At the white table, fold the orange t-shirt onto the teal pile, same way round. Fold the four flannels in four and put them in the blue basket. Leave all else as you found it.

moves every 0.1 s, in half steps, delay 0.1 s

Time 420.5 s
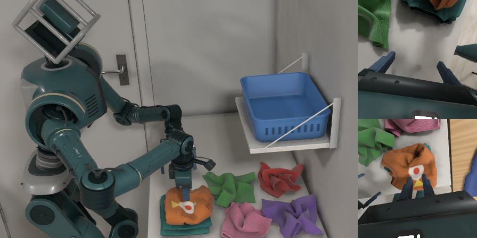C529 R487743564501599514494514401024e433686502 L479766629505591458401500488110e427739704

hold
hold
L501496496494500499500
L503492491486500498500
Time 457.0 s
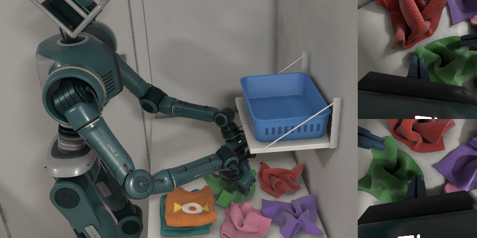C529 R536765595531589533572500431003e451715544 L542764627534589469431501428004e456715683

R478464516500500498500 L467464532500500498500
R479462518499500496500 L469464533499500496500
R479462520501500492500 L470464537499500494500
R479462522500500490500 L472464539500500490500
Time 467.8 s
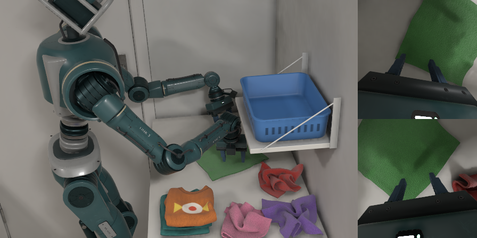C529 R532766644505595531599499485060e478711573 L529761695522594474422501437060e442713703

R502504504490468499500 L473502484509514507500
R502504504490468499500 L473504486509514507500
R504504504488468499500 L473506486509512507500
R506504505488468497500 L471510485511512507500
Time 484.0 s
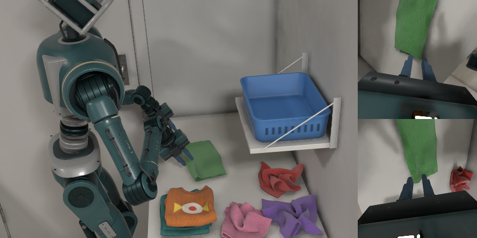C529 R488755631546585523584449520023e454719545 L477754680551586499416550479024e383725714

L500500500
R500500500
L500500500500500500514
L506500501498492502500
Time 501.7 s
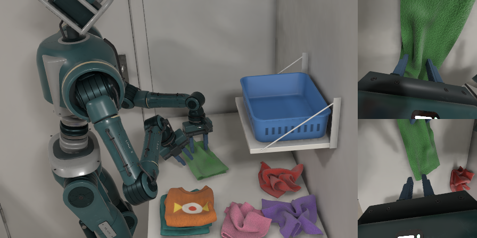C529 R488755631546586523584450520023e454719545 L501771673502600495404500471046e431720705

L500504500
L498506500
hold
hold
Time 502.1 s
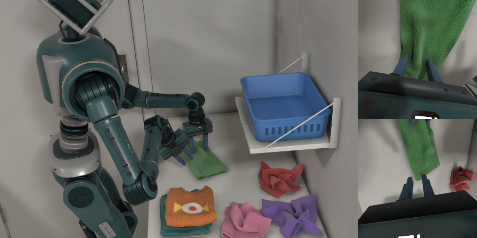C529 R488755631546586523584450520023e454719545 L501771673502600495404500471046e430720705

L500502500
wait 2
L498502500500500500528
L488504497
L480504496
L482502496
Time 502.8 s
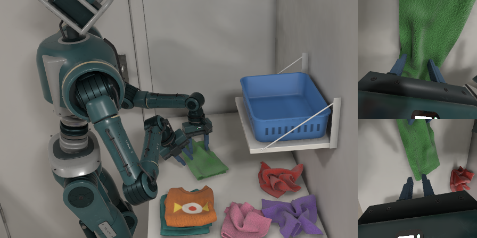C529 R488755631546586523584450520023e454719545 L499771672502600495404501471064e429721706

L488504497500500502500
hold
hold
hold
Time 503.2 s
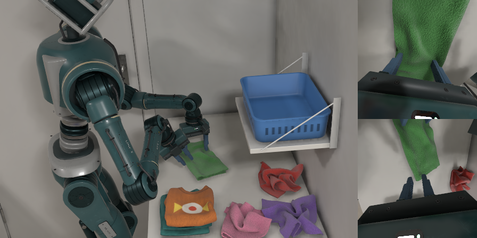C529 R488755631546586523584450520023e454719545 L497771671502600495404500471074e428721706

Re518490498
Re543476494
R502500500e559466493
Re561464495
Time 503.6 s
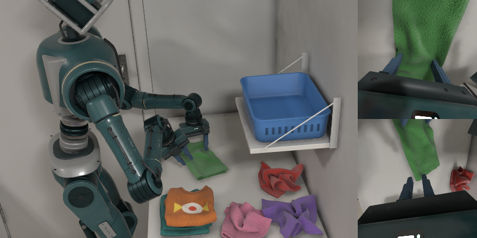C529 R488755631546586523584449520023e461715544 L497771671502600495404500471074e428721706

Re558462499
Re556460501
Re554458505
Re551458508
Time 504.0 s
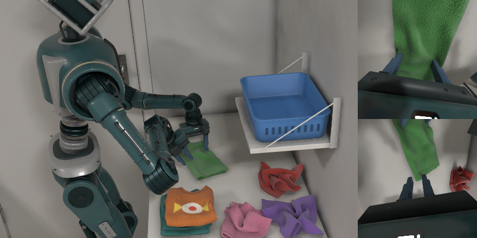C529 R488755631546586523584449520023e473707544 L497771671502600495404500471074e428721706

Re543464510
hold
hold
hold
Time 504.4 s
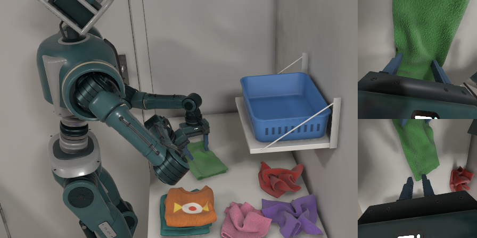C529 R489755631546586523584450520023e478702545 L497771671502600495404500471074e428721706

R500498500496494500540 L498494502
R502498502492486501540 L498484502
R504498504486478501540 L502472502
R506498505482472500533 L504464500
R507498507480468500500 L506466501498496500500
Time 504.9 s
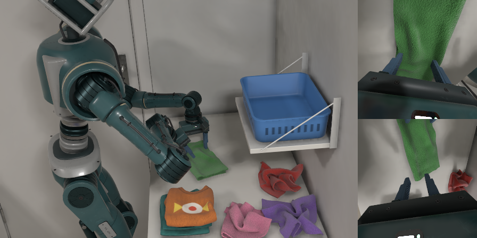C529 R489755632543587522581452533047e481700547 L497767672501600495404500471074e429721706

R509500509480466500500 L510470505496490498500
R509500513480468498500 L513476515494484497500
R509502517480468498500 L516478525492482495500
R510502523480468498500e527480534 L519480534492480495500
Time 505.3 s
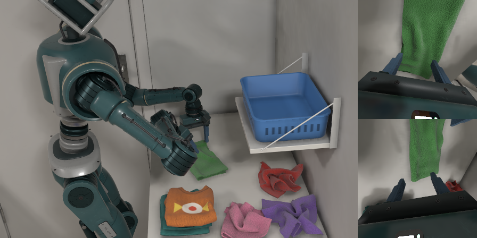C529 R491755634539590519570458557066e486696552 L499761674503600492407500464074e429720708

R512504525482468498500 L523482540492480495500
R512504529482466498500 L524482546492480497500
R509504531482466498500 L524486550492480497500
R511504531480468496500 L524488546492480495500
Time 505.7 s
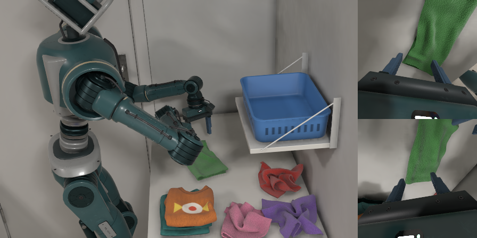C529 R493756640536592515551467580066e491693560 L505757684508599487414500449074e429719711

R512504529482468496500 L523490540492480495500
R512504527482466498500 L521490536492480495500
R510504527484466499500 L519492532493480493500
R510506527486466497500 L520494528493482493500
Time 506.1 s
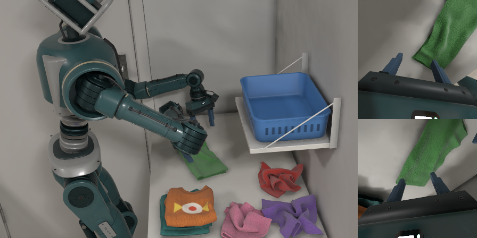C529 R495757645534593512532477592066e494690568 L508755691513598483421500439074e429718713

R510508527486464497500 L520494526495482494500
R508508527488466497500 L520494524495482494500
R510508527488466497500 L518496524495482494500
R508510529486464497500 L516496523495482494500
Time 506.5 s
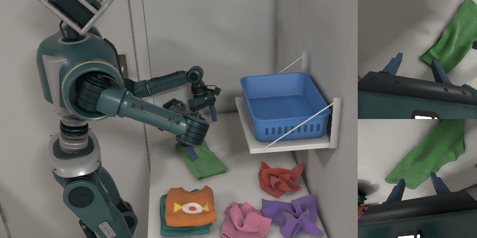C529 R497758651534593511508485599066e496687575 L513754696520596481430500429074e428718714

R510512529486464497500 L516496523495482492500
R508512529486466497500 L516498521495482494500
R510510527488468497500 L517498518495482494500
R508510525490472499500 L515498513495484494500
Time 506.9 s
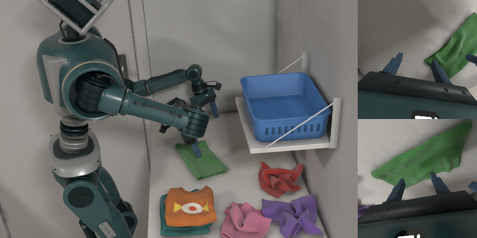C529 R499761657533594510482496598066e496685583 L516753701527594480440500420074e427718714

R507506517492480499500 L509498509496490496500
R501504508496488500500
L502500502
hold
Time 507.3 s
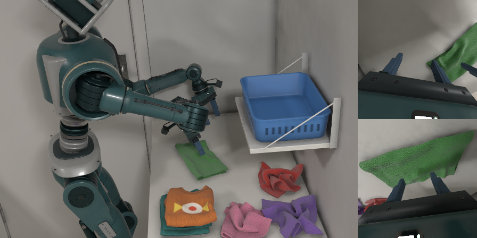C529 R500762660532594510470500595066e496684585 L518753702531593479445500417074e427718714

L500500500
hold
R500504500
R502510500
R504518500
